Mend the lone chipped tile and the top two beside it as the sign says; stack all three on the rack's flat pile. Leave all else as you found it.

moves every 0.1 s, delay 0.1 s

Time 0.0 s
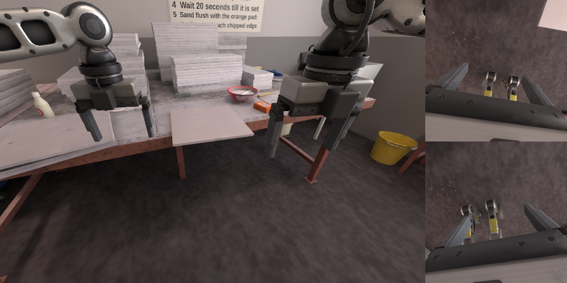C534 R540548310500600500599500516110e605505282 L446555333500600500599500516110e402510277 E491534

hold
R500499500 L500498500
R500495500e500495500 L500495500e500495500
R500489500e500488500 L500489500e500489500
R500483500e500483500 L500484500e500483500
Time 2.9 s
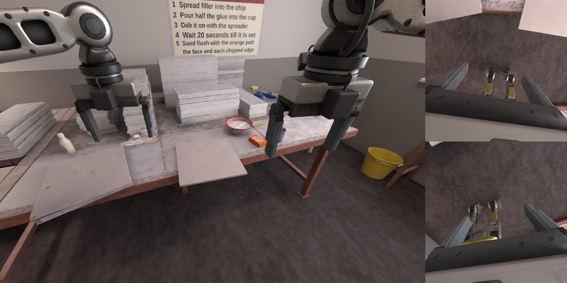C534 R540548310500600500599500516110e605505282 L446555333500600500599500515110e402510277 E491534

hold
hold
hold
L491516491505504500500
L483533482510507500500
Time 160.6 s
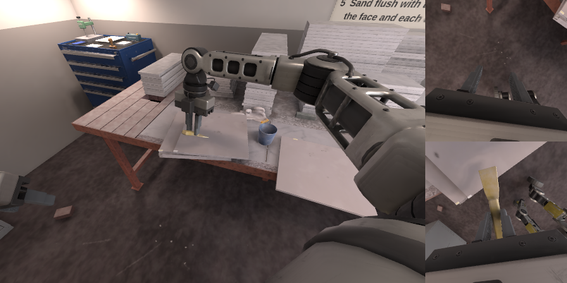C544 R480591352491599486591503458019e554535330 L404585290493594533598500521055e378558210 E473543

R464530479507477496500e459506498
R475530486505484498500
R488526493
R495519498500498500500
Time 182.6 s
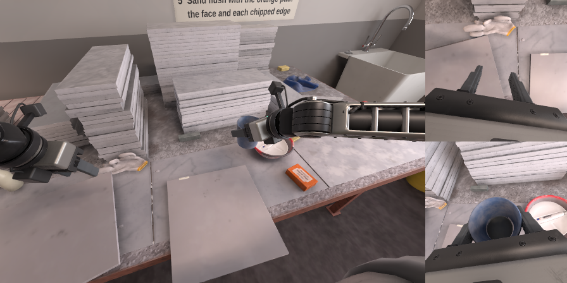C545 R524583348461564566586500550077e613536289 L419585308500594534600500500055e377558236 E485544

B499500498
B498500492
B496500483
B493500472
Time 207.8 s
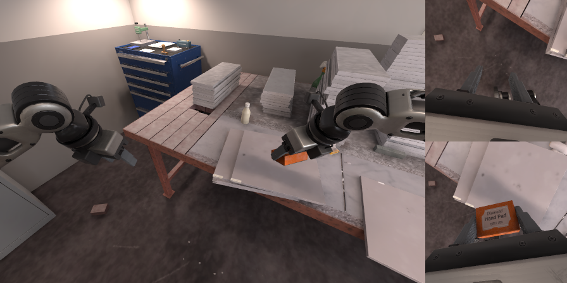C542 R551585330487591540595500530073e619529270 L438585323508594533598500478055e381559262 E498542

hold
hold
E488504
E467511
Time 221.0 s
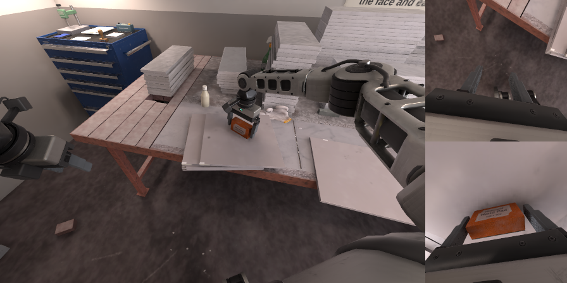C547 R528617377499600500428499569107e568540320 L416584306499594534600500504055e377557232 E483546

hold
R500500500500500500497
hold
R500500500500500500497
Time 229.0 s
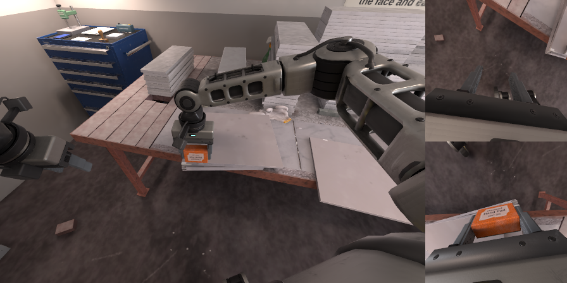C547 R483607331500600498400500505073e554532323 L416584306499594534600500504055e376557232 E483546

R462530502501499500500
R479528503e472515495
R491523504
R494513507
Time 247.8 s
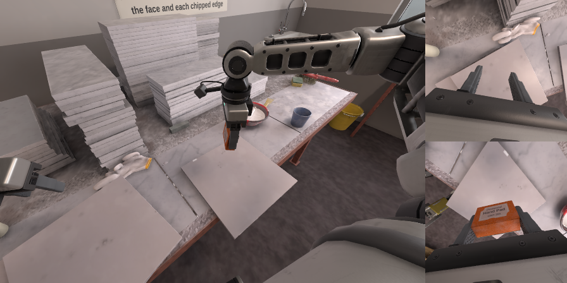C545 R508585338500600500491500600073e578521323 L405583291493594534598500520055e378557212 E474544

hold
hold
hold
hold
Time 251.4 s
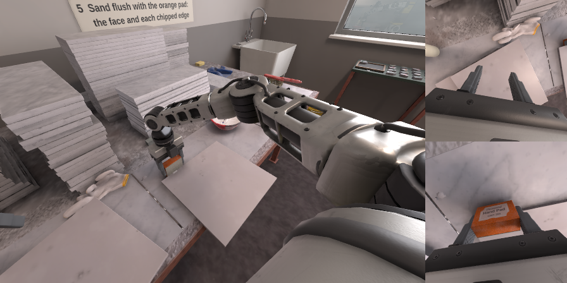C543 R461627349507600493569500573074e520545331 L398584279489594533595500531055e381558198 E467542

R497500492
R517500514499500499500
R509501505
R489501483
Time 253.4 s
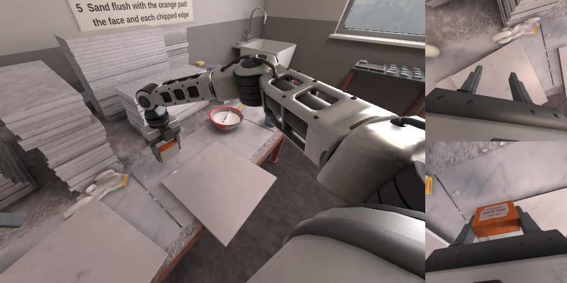C543 R461607352506600495572499569073e522535332 L398584279489594533595500531055e381558198 E467542

R549492532513520507500
R554497535514522507500e560490503
R557498536514522507500e557492498
R557499537515522507500e553495494
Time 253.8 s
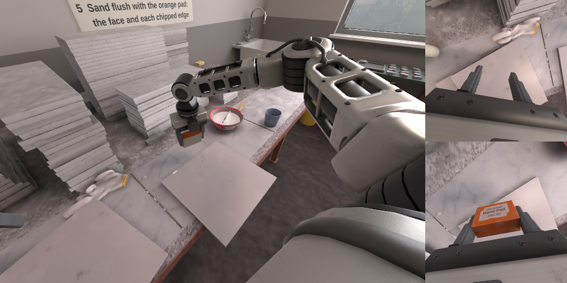C543 R482604366498599514590496543073e545529336 L398584279489594533595500531055e381558198 E467542

R558500537516523506500
R558499537516523504500
R559498537516523502500
R560498537516522500500e529503489
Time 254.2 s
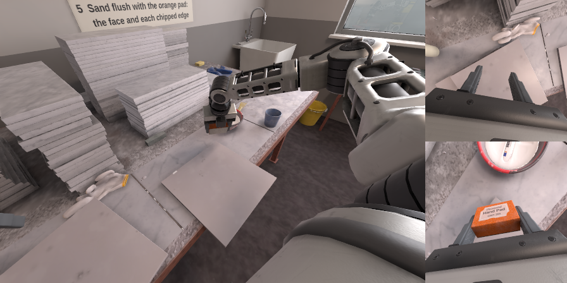C543 R507604382499593538599497510073e567528332 L398584279489594533595500531055e381558198 E467542

R562498536516523498500e521501491
R562497536517523496500
R561498536517523496500
R559501533516522496500
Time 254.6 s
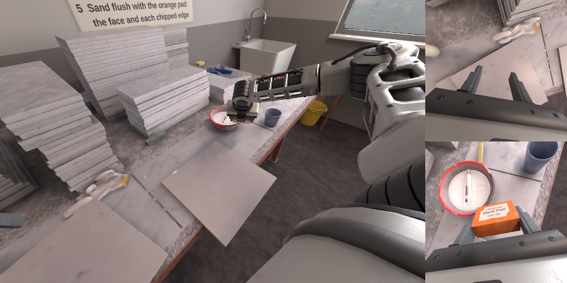C543 R534603397518580557597496475073e577529328 L398584279489594533595500532055e381558198 E467542

R553507529514519497500
R543517524512516498500
R525535515507510498500
R509549506503504499500
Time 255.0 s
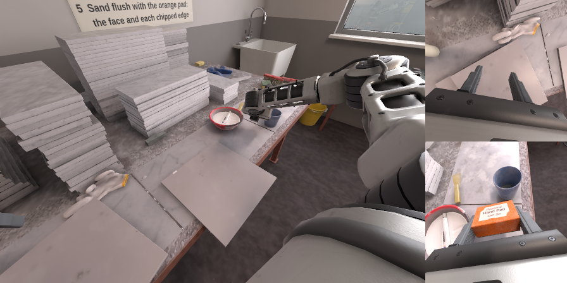C543 R555608409537568564587500450073e578534328 L398584279489594533595500532055e381558198 E467542

R501547500
R499537498
R497524497
R496514496
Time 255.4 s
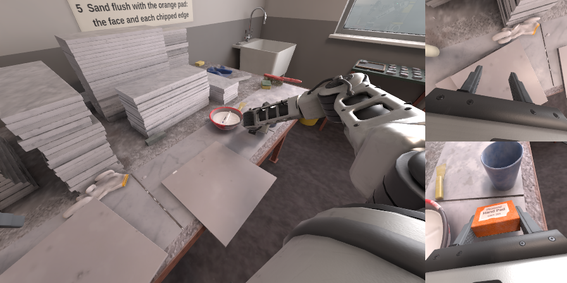C543 R556626409538567564586500449073e571543330 L398584279489594533595500532055e381558198 E467542

R498506497
R498505498499500501537
hold
hold
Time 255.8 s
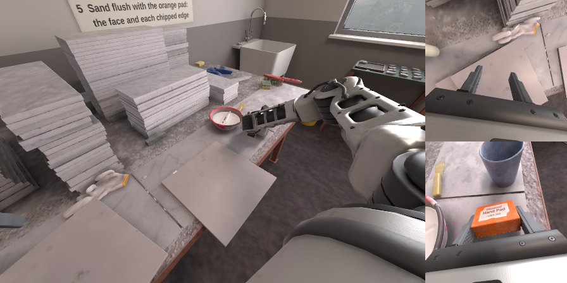C543 R555628409538566564586500449092e569545330 L398584279489594533595500531055e381558198 E467542

hold
hold
hold
hold
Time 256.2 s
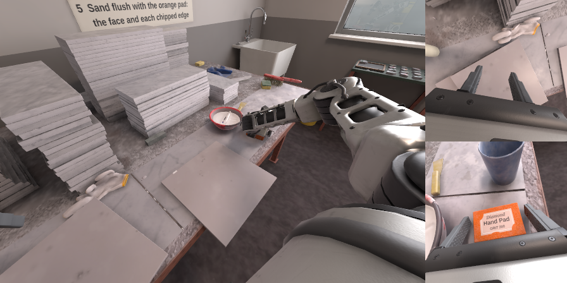C543 R555628409538567564586500449110e569546330 L398584279489594533595500532055e381558198 E467542

R500482499
R498464497499498500500
R491456491498494500500e523475493
R483457483496489500500
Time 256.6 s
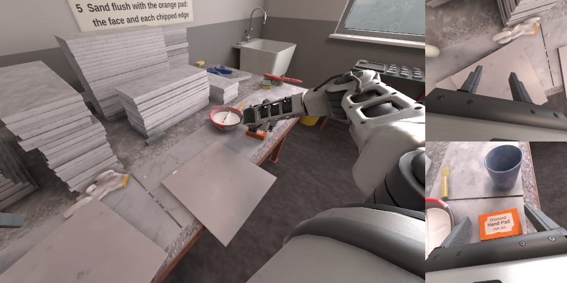C543 R554618408536567564587500451110e573542329 L398584279489594533595500531055e381558198 E467542

R474458475494484501500
R469458469493481501500
R466458466493480501500
R465459466493479501500
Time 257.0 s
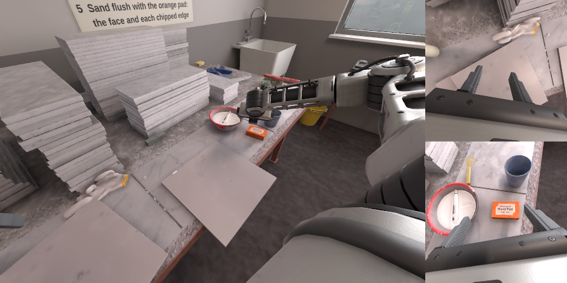C543 R543600396520573565596498473110e585533323 L398584279489594533595500531055e381558198 E467542

R465460465492479501500
R465462464492479501500
R464469462492477500500e505491494
R462478460491476499500
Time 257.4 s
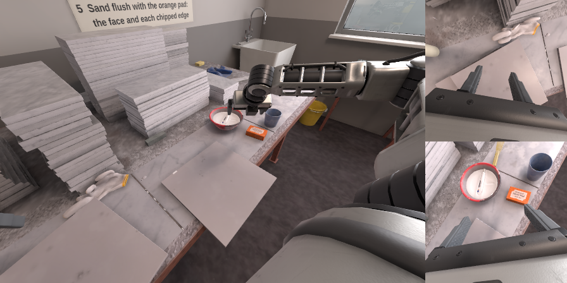C543 R528583381499580560600498505110e593530317 L398584279489594533595500532055e381558198 E467542

R460490457490475498500
R458500455490474497500
R457507453491473496500
R457512451491472495500
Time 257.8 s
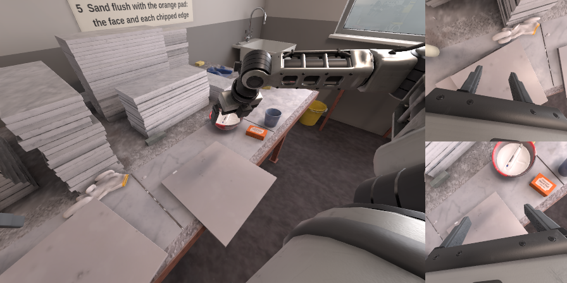C543 R511580362482588544591498542110e591527319 L398584279489594533595500532055e381558198 E467542

R457514450491471495500e473490517
R460513454491473496500e470491517
R476507471494484498500e481494510
R492503490
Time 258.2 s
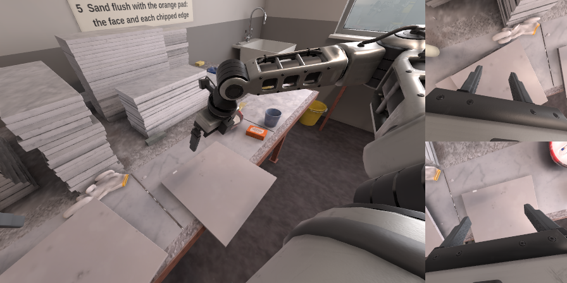C543 R493585342475594524567499574110e580524326 L398584279489594533595500532055e381558198 E467542

hold
R500500501500500500500
R500500500
B499500501
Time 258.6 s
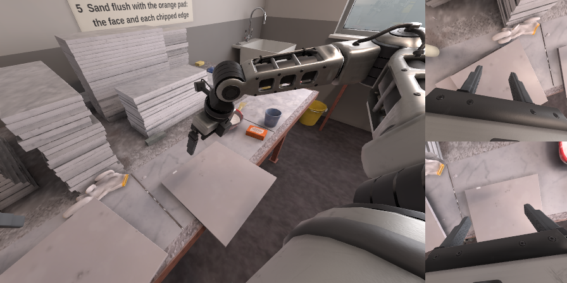C543 R493585341474594523566500575110e578523327 L398584279489594533595500532055e381558198 E467542

B491500507
B477500519
B461499532
B450498542
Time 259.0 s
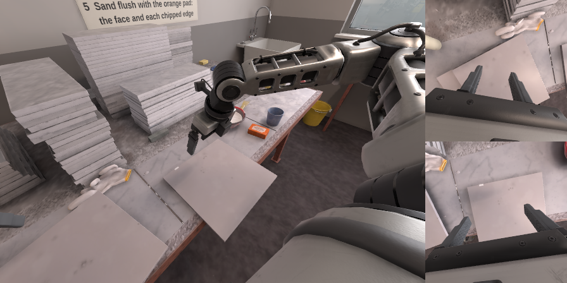C543 R493586341475594523566500575110e579523327 L398584279489594532595500531055e380558200 E467542

R500499499 L500499498 B445498546
B446498545
B452498540
B464498531
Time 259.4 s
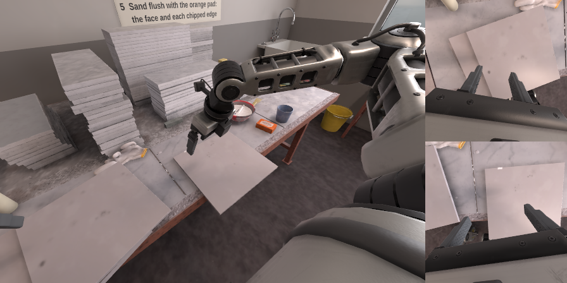C543 R493585341475594523566500575110e578523328 L398584279489594533595500531055e379558202 E467542

B480499518
R500501502 L500501503 B493500503
B495500488
B488500474
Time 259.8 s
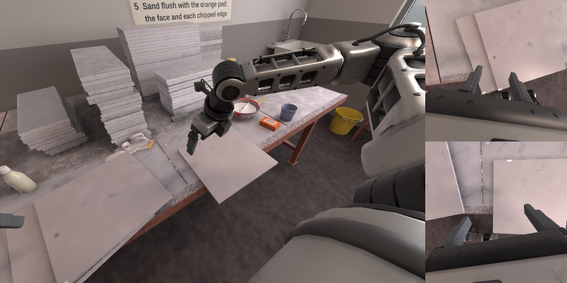C543 R493585341475594523566500575110e578523327 L398584279489594533595500531055e381558197 E467542

R502499499 L502499499 B479501461
R503499499 B471502449
L501500500 B466502439
B462502432
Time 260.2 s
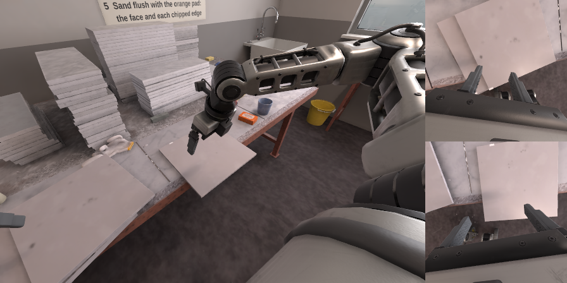C543 R493585341475594523566500575110e575523330 L398584279489594532595500531055e380558196 E467542

R501500499 B459502427
L500499500 B458503425
B459503426
B461503430
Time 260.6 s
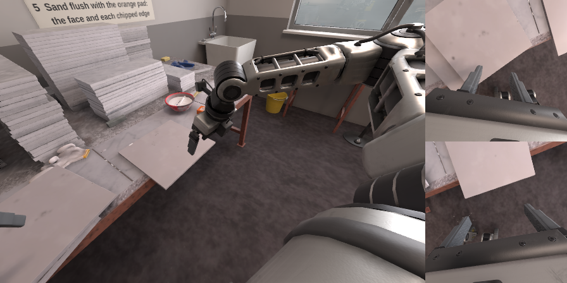C543 R493585341474594523566500575110e574523330 L398584279489594532595500532055e380558197 E467542

B464502436
B469502444
B476501455
L499501500 B483501467
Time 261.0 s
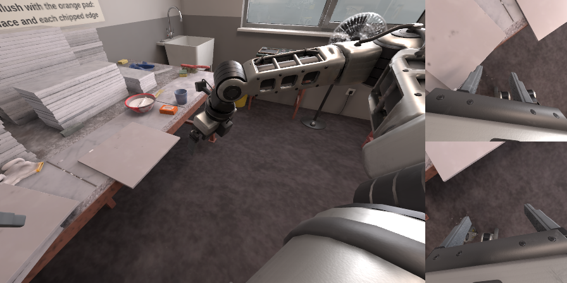C543 R493585341474594523566500575110e576523329 L398584279489594532595500532055e380558197 E467542

R498501501 B490500481
L499501500
R498500500
L499500500
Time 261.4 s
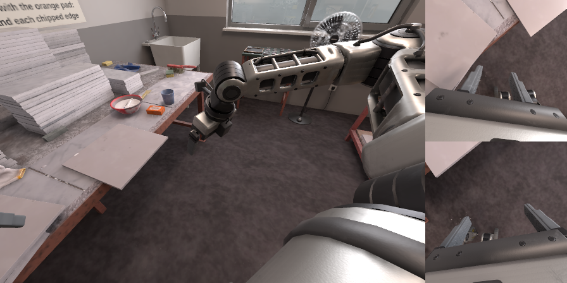C543 R493585341474594523566500575110e578523326 L398584279489594533595500532055e381558198 E467542

hold
L500500499
hold
hold
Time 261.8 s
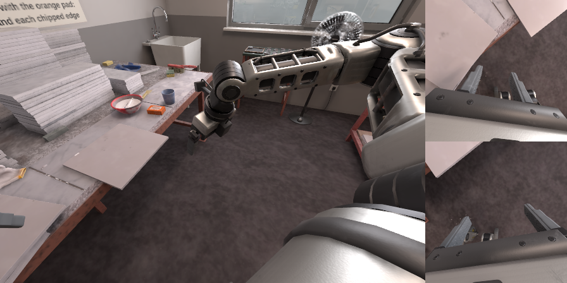C543 R493585341474594523566500575110e578523327 L398584279489594533595500532055e381558198 E467542

hold
R485505504495506511497 L505521488502499501500
R470511508490512522500 L510542476504498501500
R465513510488514526497 L512550471504498501500
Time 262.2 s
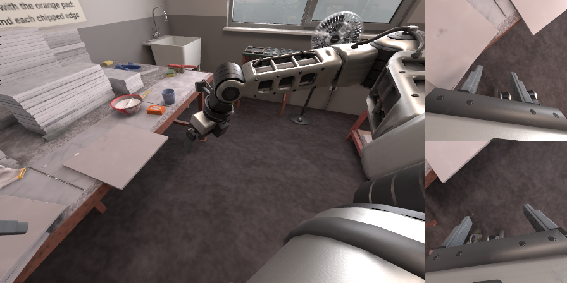C543 R488587342466592520570511571107e578524327 L399590275488593534595500532055e381558194 E467542

R464511510488514526500 L512549472504498502500
R465511511488514527497 L512549472504498502500
R465510511488514527500 L512549471505498501500
R465510512488515527497 L512549471505498501500
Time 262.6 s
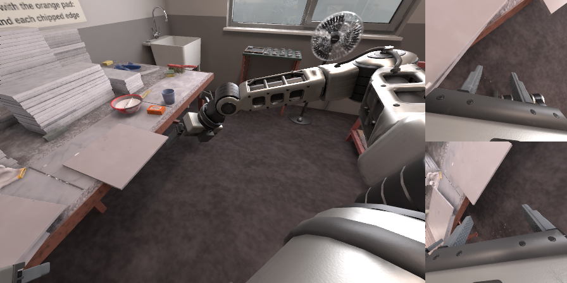C543 R473592347437576515571549550101e578531328 L404611263485591540593500536055e385558177 E467542

R465509512489515526500 L511548472504498502500
R468509511489513525497 L510546474504498502500
R471508510489512524500e490540498 L510543475504498501500
R473507510490511522497e490550492 L508530482
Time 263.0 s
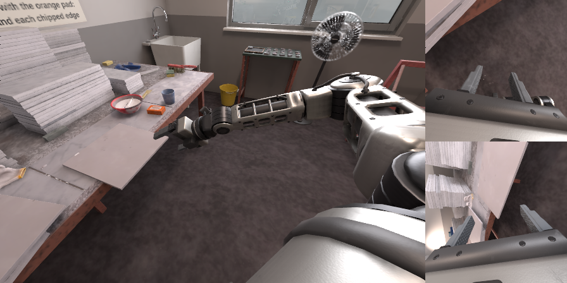C543 R459596352416551519555580526095e573543329 L409632251481587545592500539055e389558167 E467542

R474506509491510521500e490560485 L503513492501499501500
R476507511491511520497e487565477
R474508512490513522500e478572467
R474508513489514524497
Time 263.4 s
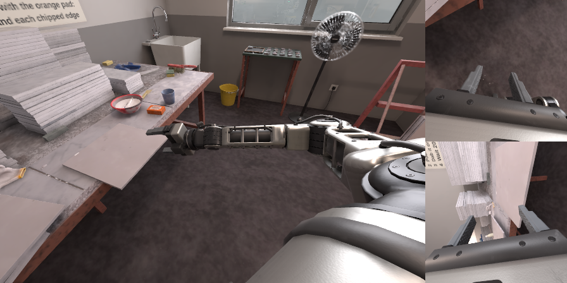C543 R448598356408527527530595507089e568566324 L411637248480586546592500540055e391560165 E467542

R484508510492510516500
R495504505497505507497
hold
R500501500500500500497
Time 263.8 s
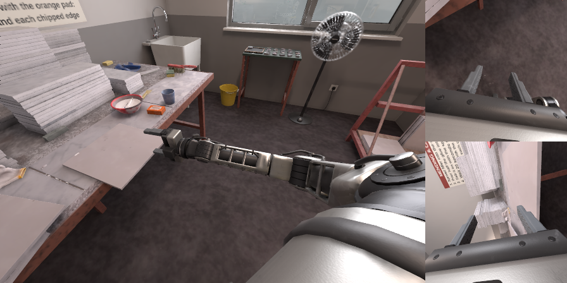C543 R442601359408512536511599495083e559586312 L411637248480587546592500540055e391560165 E467542

hold
R500500500500500500497
hold
R500500500500500500497
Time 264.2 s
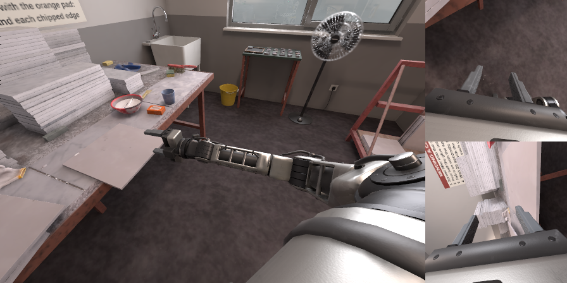C543 R442601359408512536511599495077e559586312 L411637248480587546592500540055e391560165 E467542

hold
R500500500500500500497
hold
R500500500500500500497
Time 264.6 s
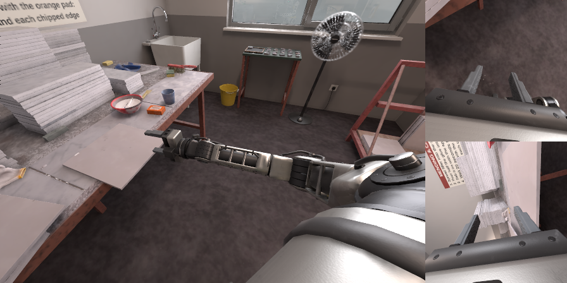C543 R442601359408512536511599495071e559586312 L411637248480587546592500540055e391560165 E467542

Re499504496
R500500500500500500497
Re498505495
R500500500500500500497
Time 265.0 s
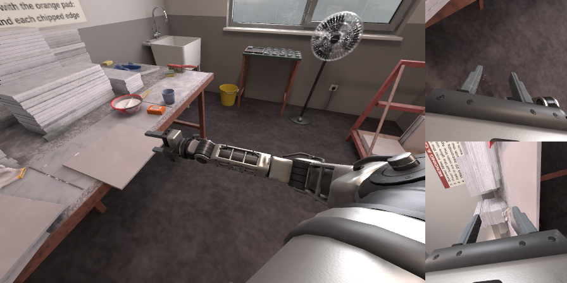C543 R442601359408512536511599495065e559587311 L411637248480587546592500540055e391560165 E467542

Re497507493
R500500500500500500497
Re496510490
R500499501501500500497e493513486
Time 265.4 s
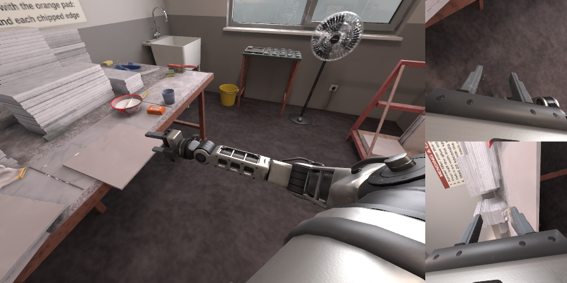C543 R442601359408512536511599495059e558589308 L411637248480587546592500540055e391560165 E467542

Re490516482
R500500500500500500497e487517479
Re483518474
R500500500500500500497e478518471
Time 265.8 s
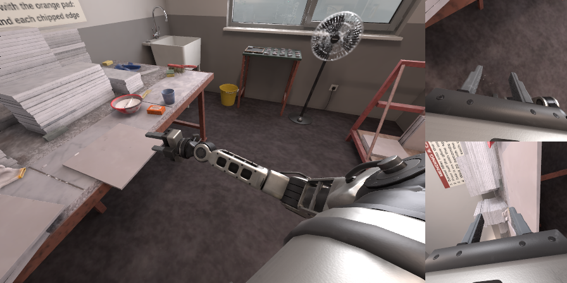C543 R442601359407512536511599495053e554595301 L411637248480587546592500540055e391560165 E467542

Re474517470
Re470515469
Re475510476
hold
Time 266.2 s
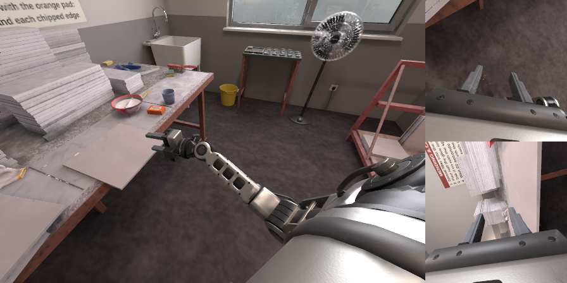C543 R442601359407512536511599495050e544603288 L411637248480587546592500540055e391560165 E467542

hold
hold
hold
hold
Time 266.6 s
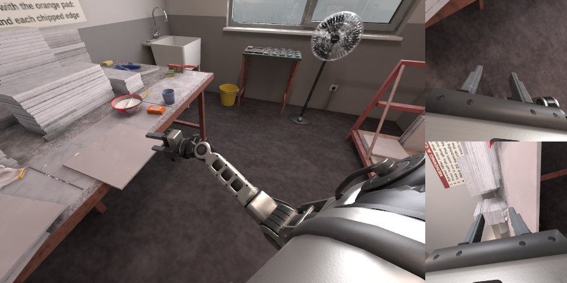C543 R442601359407512536511599495050e541604286 L411637248480587546592500540055e391560165 E467542

Le505505495
Le510509491
Le514512489
Le516513488
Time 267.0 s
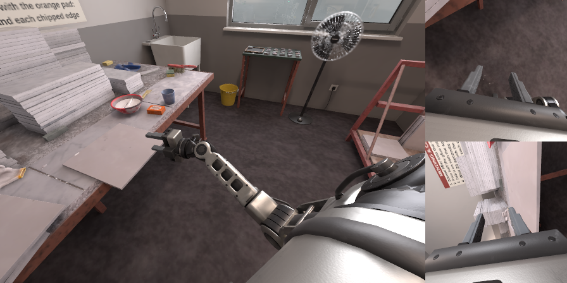C543 R442601359407512536511599495050e541604286 L411637248480587546592500540055e393562163 E467542

Le518515487
Le520516487
Le524518487
Le527520488
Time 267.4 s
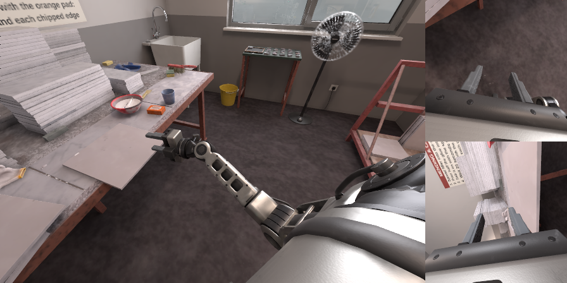C543 R442601359407512536511599495050e541604286 L411637248480587546592500540055e400568158 E467542

Le530521489
Le533522490
Le537522492
Le539523495
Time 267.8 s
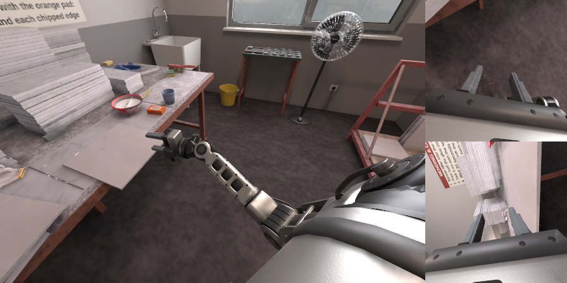C543 R442600359407512536511599495050e541604286 L411637248480587546592500540055e413576152 E467542

Le541523499
Le542522502
Le543521505
Le544520509
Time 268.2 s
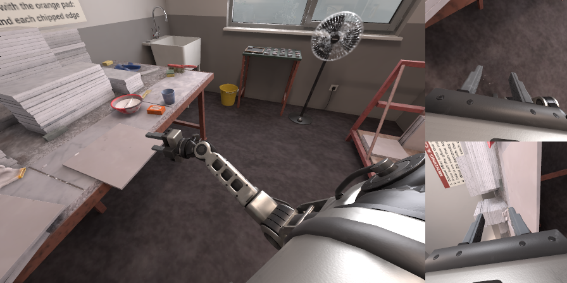C543 R442600359407512536511599495050e541604286 L411637248480587546592500540055e430586151 E467542

Le544518513
Le544516517
Le543515520
Le542514524
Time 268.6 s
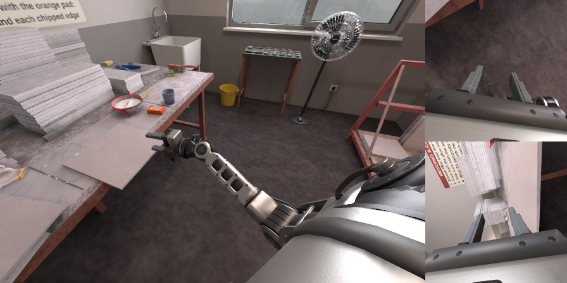C543 R442601359407512536511599495050e541604286 L411637248480587546592500540055e449594156 E467542

Le540511527
Le527506520
hold
hold
